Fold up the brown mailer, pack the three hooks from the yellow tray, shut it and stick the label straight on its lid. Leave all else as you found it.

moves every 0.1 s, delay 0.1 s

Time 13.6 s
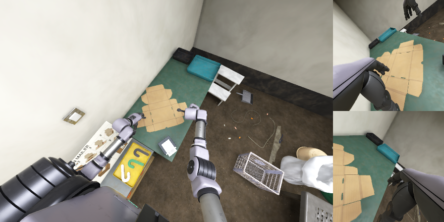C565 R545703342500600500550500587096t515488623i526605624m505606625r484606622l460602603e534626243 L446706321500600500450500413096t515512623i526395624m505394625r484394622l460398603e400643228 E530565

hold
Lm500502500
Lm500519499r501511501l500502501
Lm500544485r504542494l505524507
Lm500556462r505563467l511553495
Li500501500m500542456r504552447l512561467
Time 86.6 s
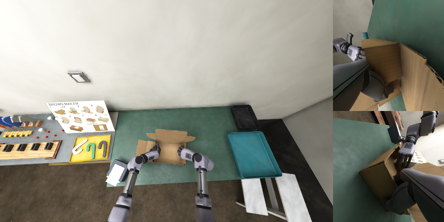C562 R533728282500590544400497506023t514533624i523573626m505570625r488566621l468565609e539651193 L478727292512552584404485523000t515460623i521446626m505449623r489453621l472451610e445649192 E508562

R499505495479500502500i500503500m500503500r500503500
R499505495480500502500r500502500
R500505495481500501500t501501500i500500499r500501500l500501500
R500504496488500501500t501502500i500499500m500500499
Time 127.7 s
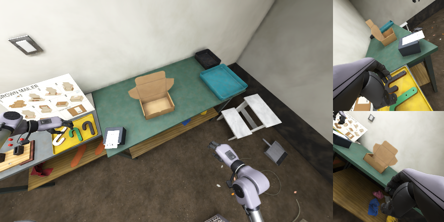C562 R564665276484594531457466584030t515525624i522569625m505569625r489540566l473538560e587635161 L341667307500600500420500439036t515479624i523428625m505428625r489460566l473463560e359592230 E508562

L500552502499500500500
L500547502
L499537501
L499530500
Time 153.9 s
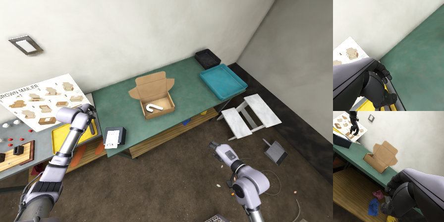C562 R565665276484594531457465584030t515525624i522569625m505569625r489540566l473538560e587635161 L370668334500600499537499407035t515478625i523428626m505428625r489460566l473462560e380626229 E508562

L436497491501488501500
L459498494500492501500
hold
L500501500
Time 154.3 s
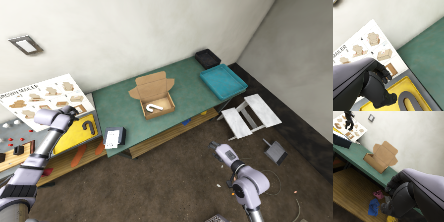C562 R564665276484594531457465584030t515525624i522569625m505569625r489540566l473538560e587635161 L346667331500600500551500414035t515478625i523428626m505428625r489460566l473462560e370614228 E508562

hold
hold
hold
hold
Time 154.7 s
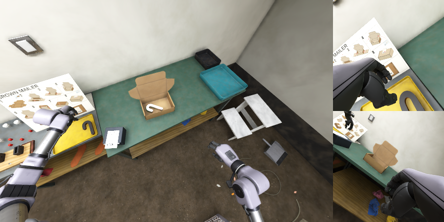C562 R564665276484594531457466584030t515525624i522569625m505569625r489540566l473538560e587635161 L345667331500600500552500414035t515478625i523428626m505428625r489460566l473462560e370615228 E508562

hold
hold
L499523501
L499545502
L502554502
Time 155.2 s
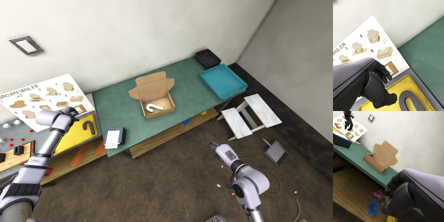C562 R564665276484594531457465584030t515525624i522569625m505569625r489540566l473538560e587635161 L345673331500600500552500414035t515478625i523428626m505428625r489460566l473462560e372617229 E508562

L501548501
L499540501
L499531500
L501518500
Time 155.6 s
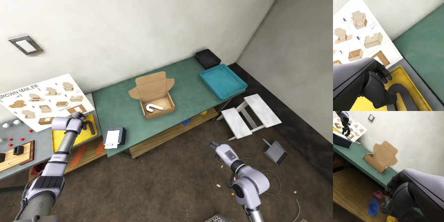C562 R564665276484594531457466584030t515525624i522569625m505569625r489540566l473538560e587635161 L345691332500600500552500414035t515478625i523428626m505428625r489460566l473462560e383628234 E508562

L500507500
hold
Li500499500
hold
hold
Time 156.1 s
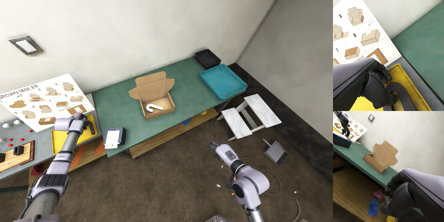C562 R564665276484594531457465584030t515525624i522569625m505569625r489540566l473538560e587635161 L345694332500600500551500414036t515479625i523429625m505428625r489460566l473462560e386629235 E508562

Lt500495500i500504500m500504500
Lt500494500i500505500m500505500
L501502498i499506500m500505500
Lt500493500i499506500m500505500
Lt500493500i499506500m500505500
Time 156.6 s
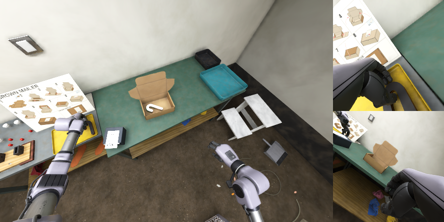C562 R564665276484594531457466584030t515525624i522569625m505569625r489540566l473538560e587635161 L345694332500600500552500414029t515477625i522434626m505433625r489460566l473462560e385629235 E508562

Lt500492499i499506500m500505500
Lt500491499i499506500m500505500
Lt500492499i499506500m500505500
Lt500498500i500501500m500505500
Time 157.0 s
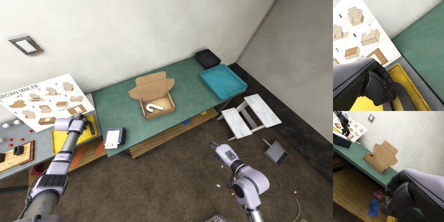C562 R564665276484594531457465584030t515525624i522569625m505569625r489540566l473538560e587635161 L345693332500600500552500414018t514473625i522440626m505440626r489460566l473462560e385629235 E508562

Lt501493498i500504498m500502498
Lt502484495i499508497m500505497r500500498l500500498
Lt503475492i499512495m500509495r500500497
Lt503474491i499513495m500510495l500500497
Lr500500497
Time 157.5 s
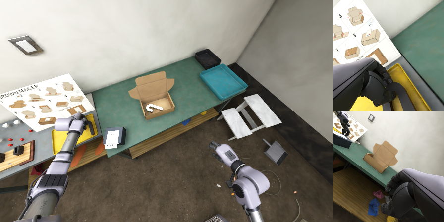C562 R564665276484594531457466584030t515525624i522569625m505569625r489540566l473538560e587635161 L345694332500600500552500414016t514471624i522441626m505441625r489460564l473462558e385629235 E508562

Lr500500497l500500498
Ll500500498
Lr500500497l500500498
hold
Lt503476492r500499497l500499498
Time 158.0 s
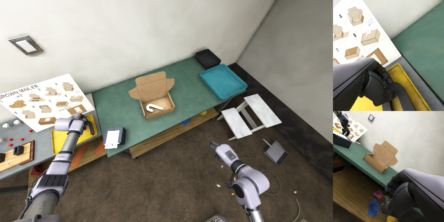C562 R564665276484594531457465584030t515525624i522569625m505569625r489540566l473538560e587635161 L345694332500600500552500414015t514471624i522441625m505441625r489460560l473462555e385629235 E508562

L500490499
L500468499
L503450501500501500500r500499498l500499498
L509445502500503500500
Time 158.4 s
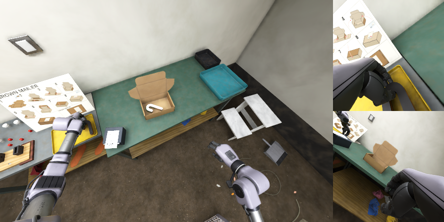C562 R565665276484594531457466584030t515525624i522569625m505569625r489540566l473538560e587635161 L345689331500600500552500414015t514471624i522441625m505441625r488459557l473461553e382627233 E508562

L526456504500508500500
L548476505500515500500
L566492507499520499500
L571498508499521499500
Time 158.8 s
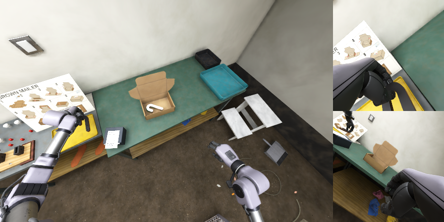C562 R564665276484594531457465584030t515525624i522569625m505569625r489540566l473538560e587635161 L355672333499600501542501409015t514471624i522441625m505441625r488458556l472460552e375621228 E508562

L570498509500522499500
L569498509500522499500
L569498510500522499500
L570498512500522500500
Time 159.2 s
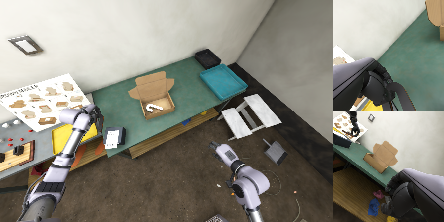C562 R564665276485594531457466584030t515525624i522569625m505569625r489540566l473538560e587635161 L388671337500600500509500400015t514471624i522441625m505441625r488458556l472460552e390634232 E508562

L569499513500521500500
L569499514500522499500
L568499516500522499500
L567500518500522500500
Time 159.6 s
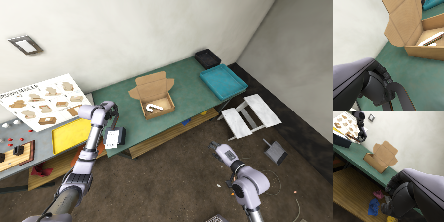C562 R565665276485594531457466584030t515525624i522569625m505569625r489540566l473538560e587635161 L416670342500600500478500402015t514471624i522441625m505441625r488458556l472460552e412642241 E508562

L568500521500522500500
L565500522499521500500
L565500523500522500500
L564500524500522500500
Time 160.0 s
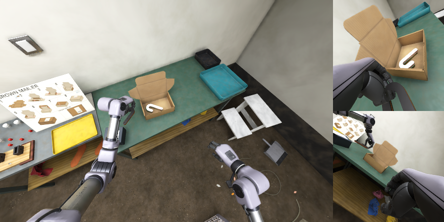C562 R565665276485594531457466584030t515525624i522569625m505569625r489540566l473538560e587635161 L443670351500600500449500414015t514471624i522441625m505441625r488458556l472460552e435641255 E508562

L565500525500522500500
L565500526500522500500
L565500527500522499500
L563500526500521499500
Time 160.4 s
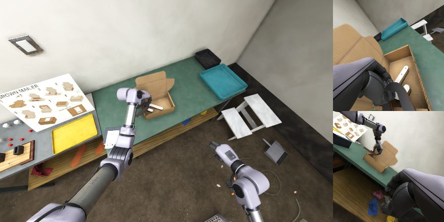C562 R565665276485594531457466584030t515525624i522569625m505569625r489540566l473538560e587635161 L470671361500600500425500434015t514471624i522441625m505441625r488458556l472460552e452630270 E508562

L550500521501516500500
L525500510501508500500
L504501502
hold
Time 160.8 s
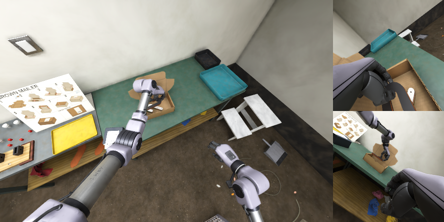C562 R565665276485594531457466584030t515525624i522569625m505569625r489540566l473538560e587635161 L487671368500600500414500450015t514471624i522441625m505441625r488458556l472460552e459619278 E508562

hold
hold
hold
hold
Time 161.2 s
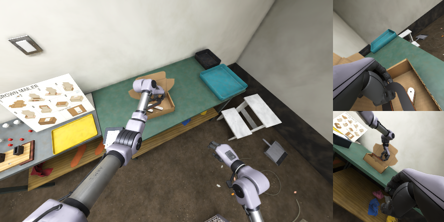C562 R565665276484594531457466584030t515525624i522569625m505569625r489540566l473538560e587635161 L487671368500600500414500449015t514471624i522441625m505441625r488458556l472460552e459619278 E508562

L500515499
L501530499
L501536498
L501532500
